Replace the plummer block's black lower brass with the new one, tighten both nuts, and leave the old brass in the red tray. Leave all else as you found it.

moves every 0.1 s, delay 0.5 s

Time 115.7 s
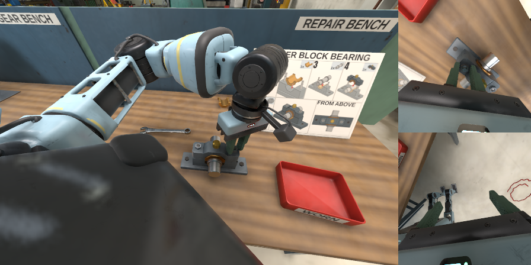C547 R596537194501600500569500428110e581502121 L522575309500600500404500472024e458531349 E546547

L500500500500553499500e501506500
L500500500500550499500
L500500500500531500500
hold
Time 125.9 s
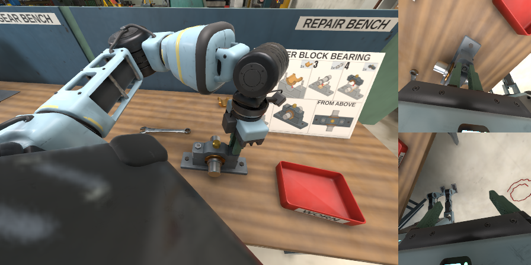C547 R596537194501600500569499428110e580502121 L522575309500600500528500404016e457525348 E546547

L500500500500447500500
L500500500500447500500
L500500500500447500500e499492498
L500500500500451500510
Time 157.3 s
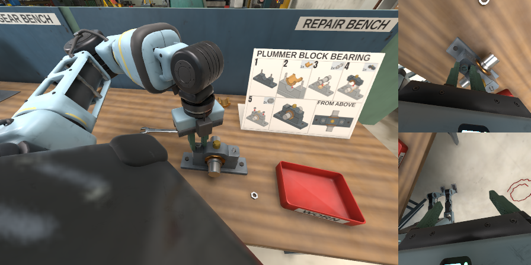C547 R596537194501600500569499428110e581502121 L497575312500600500595500530024e429527348 E546547

L500500500500553499500e500504500
L500500500500553500500
L500499500500553500500
L500500500500553500500e501502500
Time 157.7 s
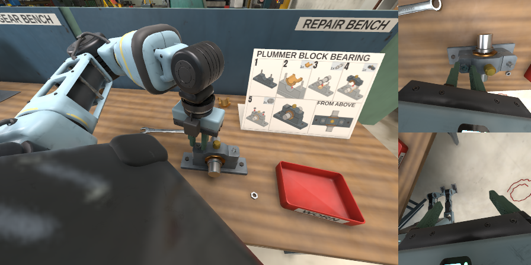C547 R596537194501600500569499428110e581502121 L497575312500600500587500452024e430529349 E546547

L500501500500552500500
L500500500500552500500
L500500500500553500500e500503501
L500500500500553500500
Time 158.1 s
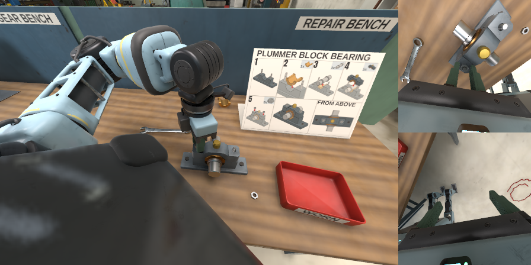C547 R596537194501600500569499428110e581502121 L497575312500600500526500403024e431531349 E546547

L500500500500553500500
L500500500500553500500
L500500500500553500500e499502501
L500500500500553500500
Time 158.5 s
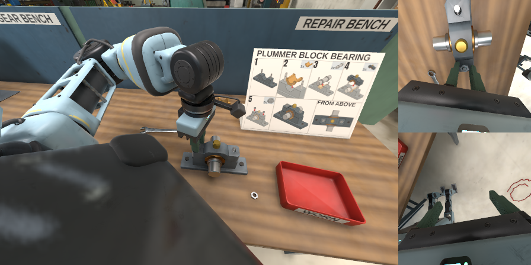C547 R596537194501600500569499428110e580502121 L497575312500600500448500414024e431533349 E546547

L500500500500553500500
L500500500500553500500
L500500500500553499500e499503500
L500500500500552499500
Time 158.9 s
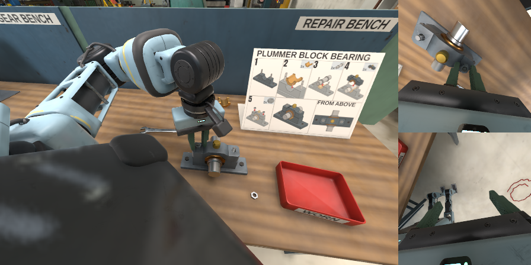C547 R596537194501600500569499428110e580502121 L497575312500600500402500478024e432535349 E546547

L500500500500552500500
L501500500500549500500e502501500
L501500501500531500500
L500500500500511500500
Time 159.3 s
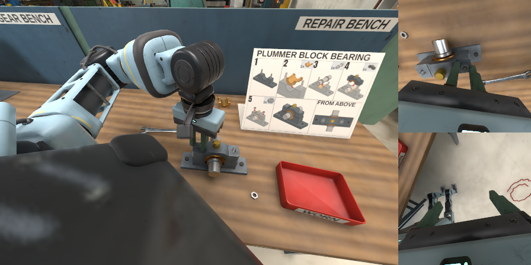C547 R596537194501600500569499428110e580502121 L497575312500600500417500556024e432536350 E546547

hold
L499500500500500500488
hold
L500500500
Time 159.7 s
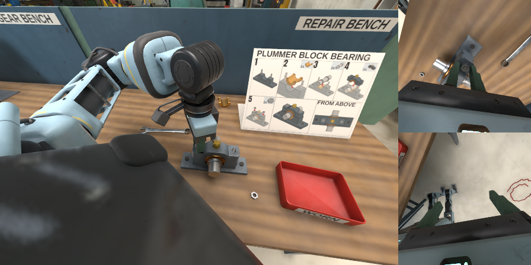C547 R596537194501600500569499428110e580502121 L497575312500600500475500597024e432538350 E546547

hold
hold
hold
hold
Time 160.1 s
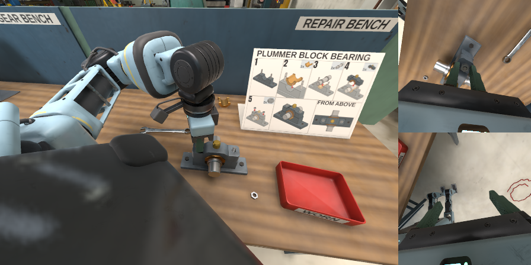C547 R596537194501600500569499428110e580502121 L497575312500600500480500598024e432538350 E546547

L500500500500500500494
hold
hold
L500500500500477500500
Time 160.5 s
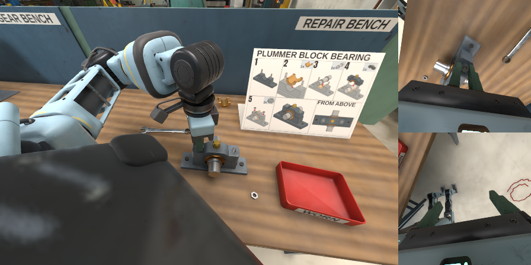C547 R596537194501600500569499428110e580502121 L497575312500600500480500598016e432538350 E546547

L500500500500455500500
L500500500500448500500
L500500500500447500500e499493499
L500500500500447500500
L500500499500447500500
L500500499500447500500
L500500499499447500500
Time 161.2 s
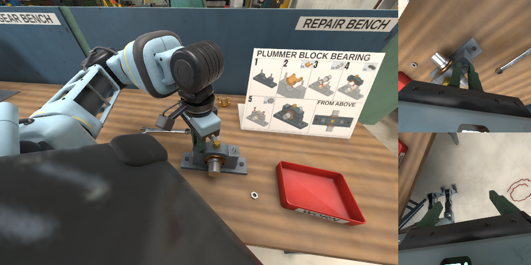C547 R596537194501600500569499428110e580502121 L497575312500600500440500580016e432537350 E546547

L501500499499448500500e500495499
L501500500500448500500
L501500500500447500500
L501500500500447500500e500495500
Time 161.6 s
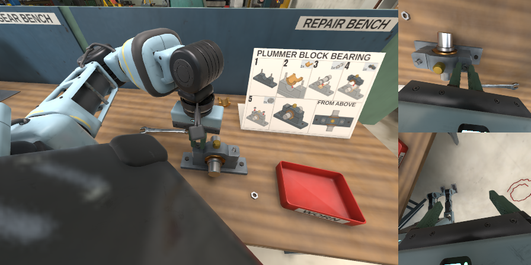C547 R596537194501600500569499428110e580502121 L496575312500600500401500512016e432535349 E546547

L501500500500447500500
L501500500500447500500
L501500500500447500500e499495499
L501500500500447500500
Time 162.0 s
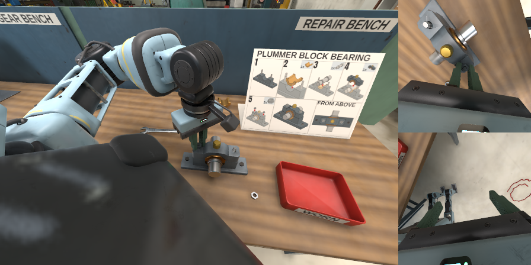C547 R596537194501600500569499428110e581502121 L497575312500600500422500437016e431534349 E546547

L501500500500447500500
L501500500500447500500e500495499
L501500500500447500500
L501500500500447500500
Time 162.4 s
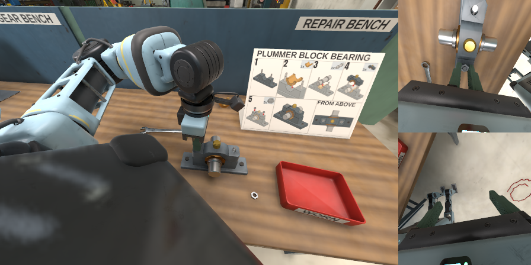C547 R596537194501600500569499428110e581502121 L496575312500600500492500400016e431532349 E546547

L501500501500447500500e499495499
L501500501500447500500
L501500501500447500500
L500500501500447500500
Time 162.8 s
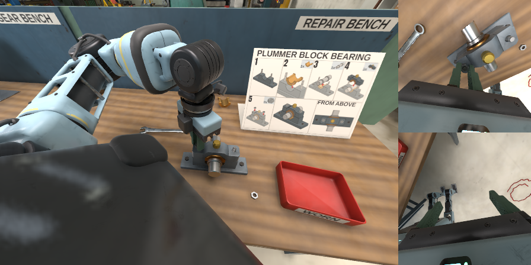C547 R596537194501600500569499428110e581502121 L496574312500600500566500425016e430530349 E546547

L500500501500447500500e499494498
L500500501500451500510
L500500501501470500508
L500500500500489500500
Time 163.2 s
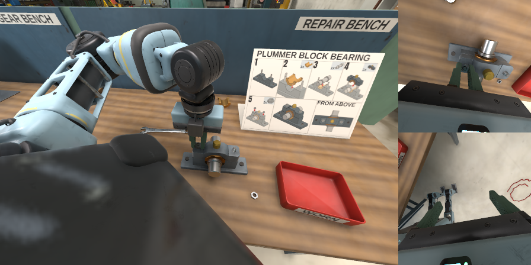C547 R596537194501600500569499428110e581502121 L497575312500600500600500506016e430528349 E546547

L500500500500498500500
L500500500500504500500
L500500500500523500500
L500500500500543500500
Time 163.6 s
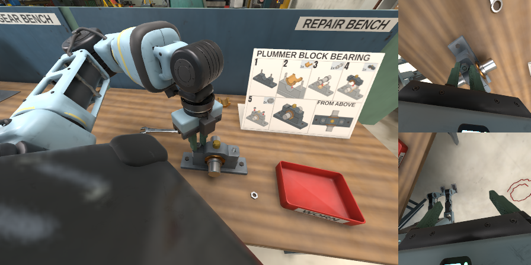C547 R596537194501600500569499428110e581502121 L497575312500600500577500564026e429527348 E546547

L500500500500551500500e502502500
L500501500500552500500
L500500500500553500500
L500500500500553500500e501504501
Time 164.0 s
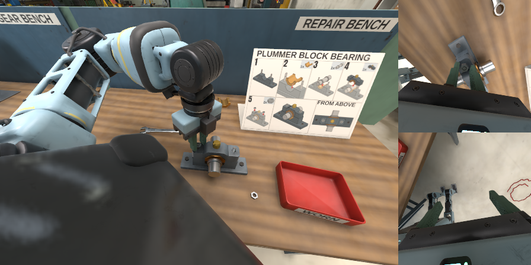C547 R596537194501600500569499428110e581502121 L497575312500600500578500562024e429527348 E546547

L500500500500553500500
L500500500500553500500e502502500
L500500500500553500500
L500500500500553500500
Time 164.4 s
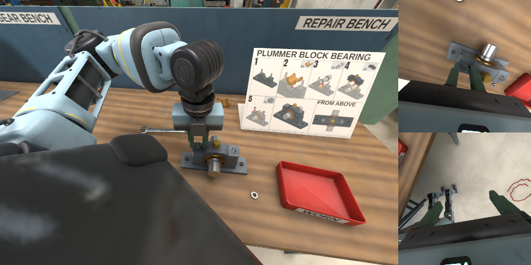C547 R596537194501600500569499428110e580502121 L497574312500600500600500490024e430528348 E546547

L500500500500553500500e502502500
L500500500500553500500
L500500500500553500500
L500500500500552500500
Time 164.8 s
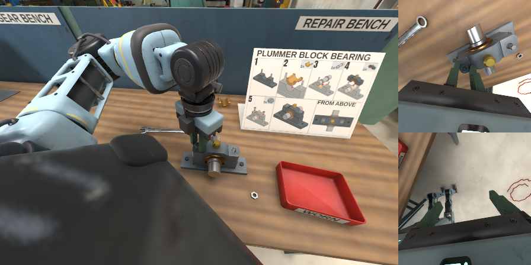C547 R596537194501600500569499428110e580502121 L497574312500600500562500421024e430530349 E546547

L500500500500553500500e500502501
L500500500500553500500
L500500500500553500500
L500500500500553500500
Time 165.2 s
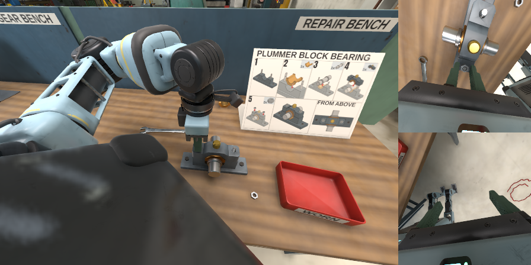C547 R596537194501600500569499428110e580502121 L497575312500600500486500401024e431531349 E546547

L500500500500553500500e500504501
L500500500500552500500
L500500499500553500500e499502501
L500500500500553500500
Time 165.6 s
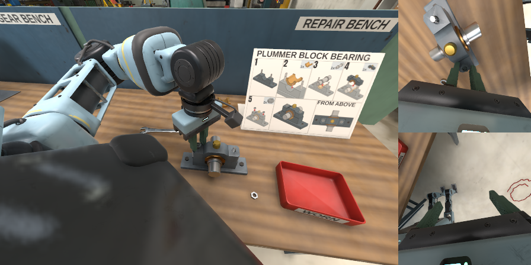C547 R596537194501600500569499428110e581502121 L497575312500600500419500441024e431533349 E546547

L500500500500553500500
L501501500499553500500
L500500500500552500500e501501500
L500500500500549499500
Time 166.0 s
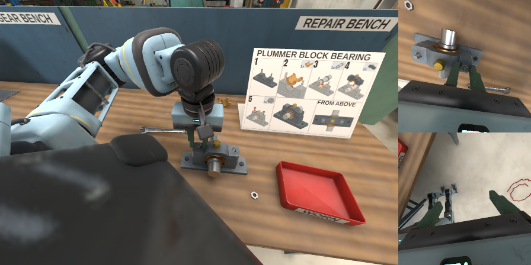C547 R596537194501600500569499428110e580502121 L497574312500600500402500518024e432535350 E546547

L500500500500531499500
hold
hold
L500500500500500501488
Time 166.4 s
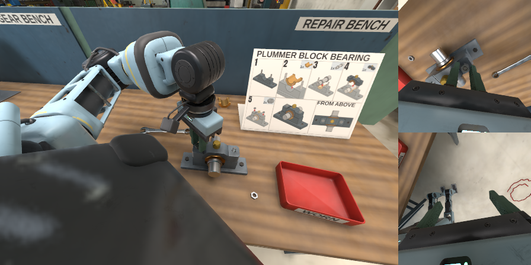C547 R596537194501600500569499428110e581502121 L497575312500600500445500583024e433538350 E546547

hold
hold
hold
hold
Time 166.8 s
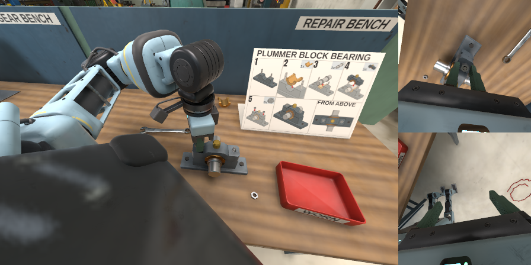C547 R596537194501600500569499428110e580502121 L497574312501600500479500598024e432538350 E546547

L500500500500500500494
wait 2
L500500500500478500500
L500500500500455500500
L500500499500447500500e497494500
L500500499500447500500
L500500499500448500500
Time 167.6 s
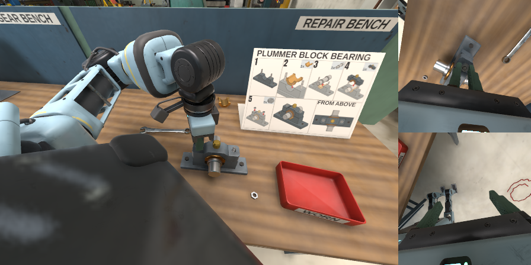C547 R596537194501600500569499428110e580502121 L497574312500600500479500598016e433538350 E546547

L500500499500448500500
L500500499500447500500e497495500
L500500499500447500500
L501500499500447500500
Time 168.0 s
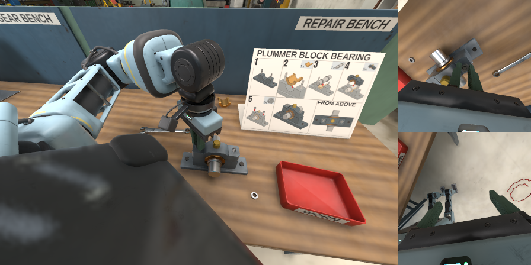C547 R596537194501600500569499428110e580502121 L497574312500600500432500573016e432536350 E546547

L501500499500448500500
L501500499500448500500e499494500
L501500499500447500500
L501500499500447500500
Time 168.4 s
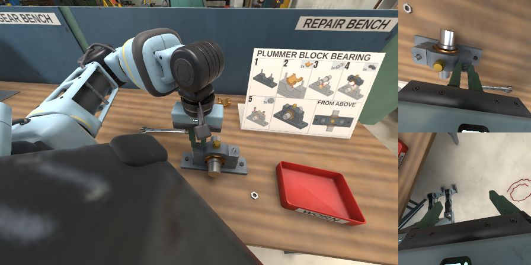C547 R596537194501600500569499428110e581502121 L497575312500600500400500502016e432535349 E546547

L501500500500447500500
L501500500500447500500e498495499
L501500500500447500500
L501500500500447500500
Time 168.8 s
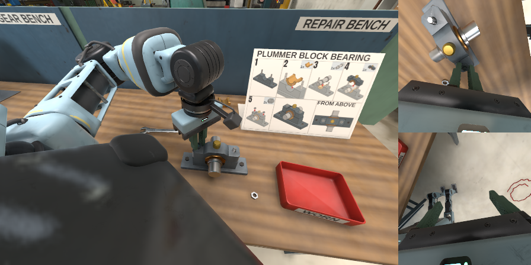C547 R596537194501600500569499428110e581502121 L497575312500600500429500430016e431533349 E546547

L501500500500447500500e499494499
L501500500500447500500
L501500501500447500500
L501500501500448500500
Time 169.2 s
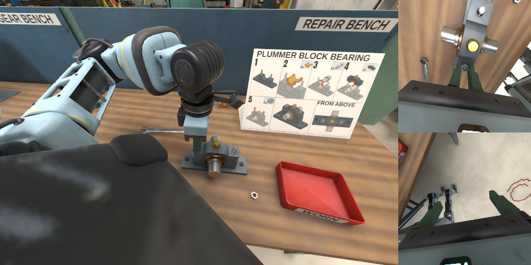C547 R596537194501600500569499428110e581502121 L496575312500600500502500400016e431532349 E546547

L501500501500448500500e498495499
L501500501501447500500
L500500501501450500500
L500499501500469500500
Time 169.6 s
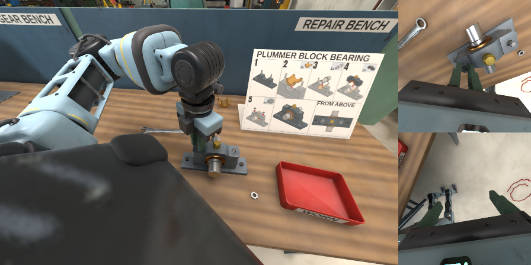C547 R596538194501600500569499428110e581503121 L497575312500600500573500432016e431530349 E546547

L500498501
L500496501
L500494501501500500500
hold
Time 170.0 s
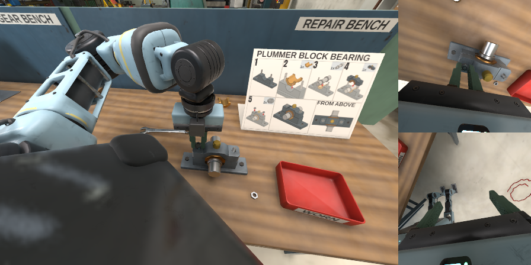C547 R596537194501600500569499428110e581502121 L497574312500600500600500505016e430528349 E546547

hold
hold
L500493500
L498487502
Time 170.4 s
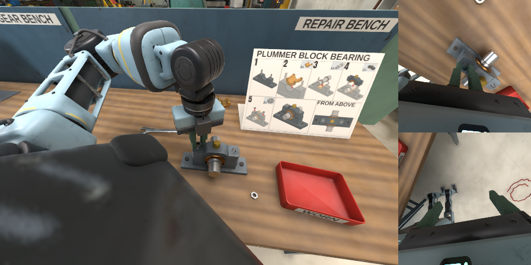C547 R596537194501600500569499428110e581502121 L497574312500600499595500532016e430527348 E546547

L492492508
L484502516
L477513523
L473522527
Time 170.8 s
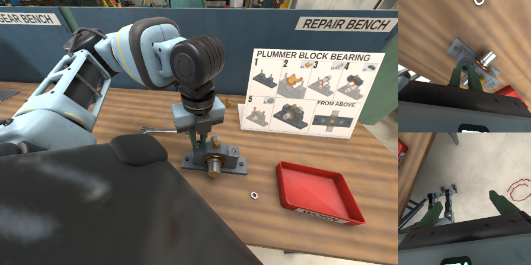C547 R596537194501600500569499428110e581502121 L497573312500600500595500533016e430527348 E546547

L472528528
L474531527
L480534521500500499500
L487535513
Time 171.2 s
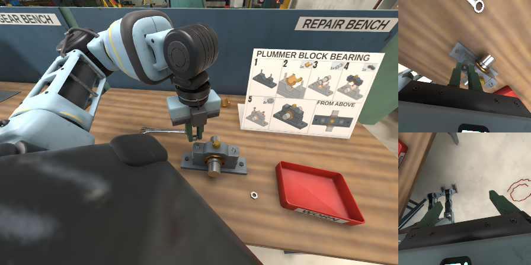C547 R596537194501600500569500428110e580502121 L493570316500600500595500532016e424527347 E546547

L493531506
L498526502
L500518501
L500511500500500500514
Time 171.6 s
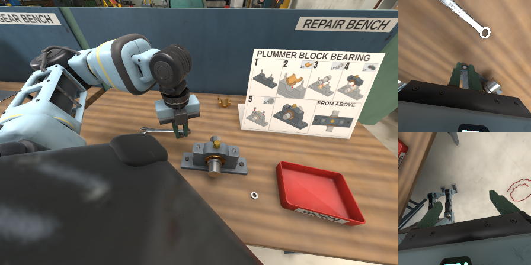C547 R596537194501600500569500428110e581502121 L481582327500600500595501532016e406536342 E546547

hold
L500501500
hold
L500500500
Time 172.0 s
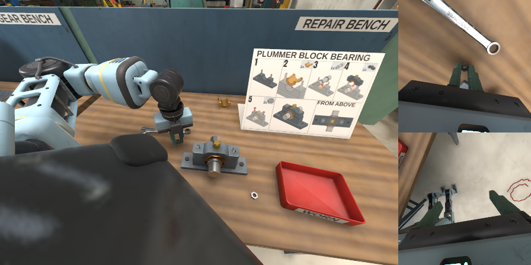C547 R596537194501600500569500428110e581502121 L477596331500600500595500532016e401540339 E546547

hold
hold
L500491500
L500482500
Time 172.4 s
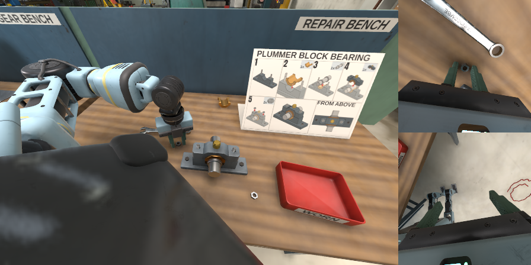C547 R596537194501600500569499428110e581502121 L477598331500600500595500532030e401541339 E546547

L500473500
L501468500500502500506
Re500500501 L504465498500513500500e508488504
L509464495500526501500e515484507
L515467490501536500500
L520472486500542500500
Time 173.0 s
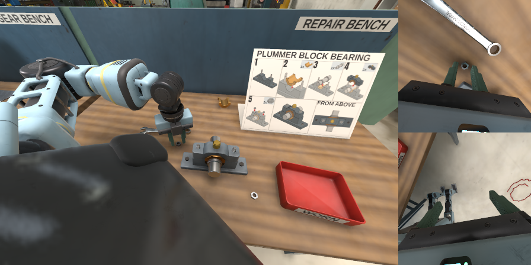C547 R596537194501600500569499428110e581502121 L477595331500600500595500532030e401540339 E546547

L524478484500544501500
L527481483500545500500
L528483482500545500500
L528483482500545500500e539484507
